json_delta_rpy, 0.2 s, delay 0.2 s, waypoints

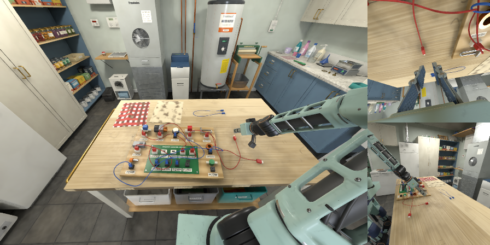R 547 -168 120, 63 4 -77, -12 99 -5, 26. Base. Camera 3 140 673, 73 5 -68, 6 -100 0

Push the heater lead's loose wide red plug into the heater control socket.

{"arm": {"position": {"x": 4.8, "y": -8.1, "z": -38.0}, "rotation": {"roll": 3.3, "pitch": -1.8, "yaw": -3.8}}, "base": {"forward": -0.1, "left": 0.4, "turn_left": 0.0}}
